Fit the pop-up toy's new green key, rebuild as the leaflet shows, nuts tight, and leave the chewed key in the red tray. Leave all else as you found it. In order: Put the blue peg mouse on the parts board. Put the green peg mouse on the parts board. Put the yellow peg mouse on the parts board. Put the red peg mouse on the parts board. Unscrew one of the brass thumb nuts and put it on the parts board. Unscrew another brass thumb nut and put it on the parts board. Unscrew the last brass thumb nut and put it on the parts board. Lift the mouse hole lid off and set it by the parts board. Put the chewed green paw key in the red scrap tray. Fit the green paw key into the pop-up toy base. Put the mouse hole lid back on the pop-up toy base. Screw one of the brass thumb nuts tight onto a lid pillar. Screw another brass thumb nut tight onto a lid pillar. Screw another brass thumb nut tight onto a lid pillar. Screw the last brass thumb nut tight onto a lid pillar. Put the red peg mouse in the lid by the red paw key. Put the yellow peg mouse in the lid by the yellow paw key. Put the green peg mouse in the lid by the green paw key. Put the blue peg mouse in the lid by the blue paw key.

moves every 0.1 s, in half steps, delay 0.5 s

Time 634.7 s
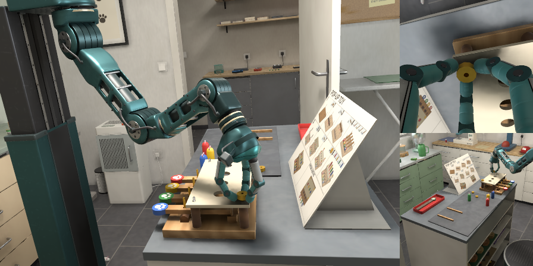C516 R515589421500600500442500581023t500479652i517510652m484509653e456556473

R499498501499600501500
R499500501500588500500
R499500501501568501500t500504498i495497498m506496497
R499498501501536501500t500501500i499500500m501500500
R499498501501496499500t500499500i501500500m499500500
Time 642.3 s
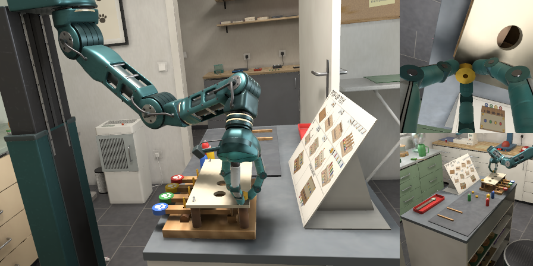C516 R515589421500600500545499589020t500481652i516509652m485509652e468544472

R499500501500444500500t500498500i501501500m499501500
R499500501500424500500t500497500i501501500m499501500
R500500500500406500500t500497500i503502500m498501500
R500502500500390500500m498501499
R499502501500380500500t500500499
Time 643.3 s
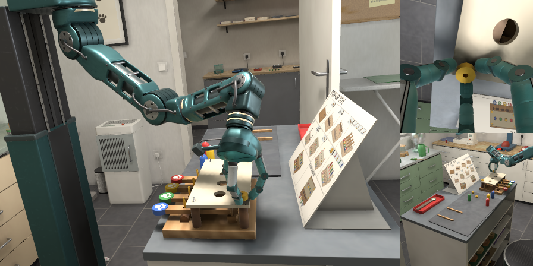C516 R515589421500600501537499593028t500476652i519511652m482511653e467545472

R499502501500526500500t500505498i493496497m508495496
R500502503501582501500t500509496i489494494m513493493
R501500501501614501500t500509496
R501500501500622500500
R501500501500622500500
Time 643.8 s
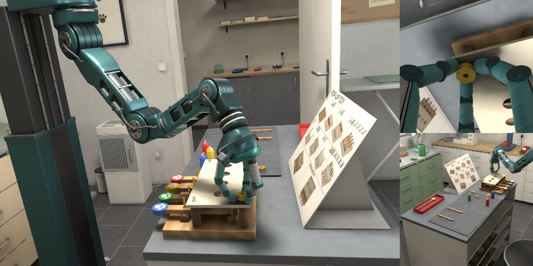C516 R515589421500600500441500580023t500480653i517510653m483510653e456556473

R501500501499624501500
R500498500500612503500
R500498500500596503500
R500500500501586501500t500507497i491496496m510494495
R500498500500560500500t500503499i496498498m505497498
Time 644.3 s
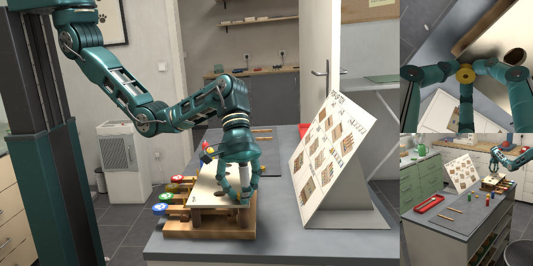C516 R515589421500600501503499600020t500481652i515509652m485509652e462551473

R500498500500526500500t500499500i501500500m499500500
R500500500500482500500
R500500500500446500500t500498500i501501500m499501500
R499500501500424500500t500498500i501501500m498501500
R499500501500406500500t500497500i503502500m497502500
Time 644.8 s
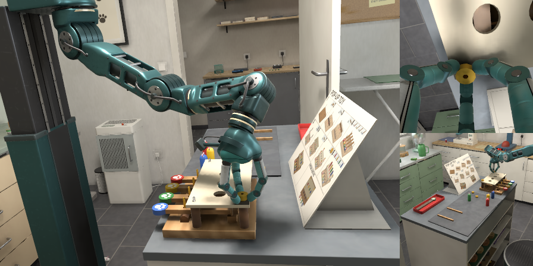C516 R515590421500600500583499556020t500481652i515509652m485509652e474531467

R499500501499390501500i502501500
R499500501497380500500t500499500i502501500m498501500
R497500500499378499500t500501500i500500501m501500500
R496500499500378500500t500504500i497498500m504498500
R499500499500378500500t500504500i496498500
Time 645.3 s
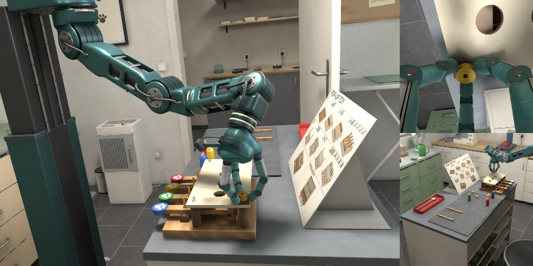C516 R515589421501600501570499571025t500478652i517510652m482510652e472537469

R500500497499414499500t500504500i496497500m504498500
Rt500501499i499499499m501499499
R500502503501526499500t500504498i494497497m506497497
R500502503503580500500t500507496i490494494m511494494
R501500501501612501500t500509496i489494494m512493494
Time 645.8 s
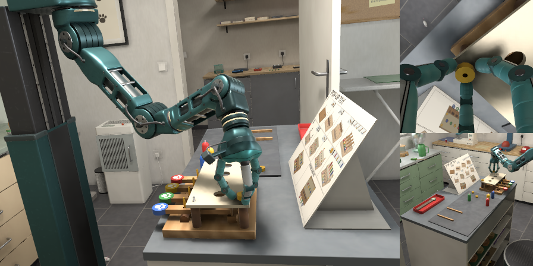C516 R515589421500600500472499596027t500477652i519511653m481511652e459554474

R501500501499622501500m510494495
R501498501499626501500
R500498500499624501500
R500498500500612503500
R500498500500596503500
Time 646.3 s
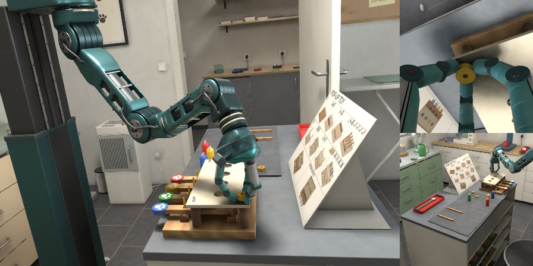C516 R515589421500600501461500592021t500480652i516509652m484509652e458555474

R500498500500584500500t500507497i491495495
R500498500500558500500t500503499i496498498m504497498
R499498501500526500500t500499500i501500500m499500500
R500498500500484500500
R500500500500448500500t500498500i501501500m499501500
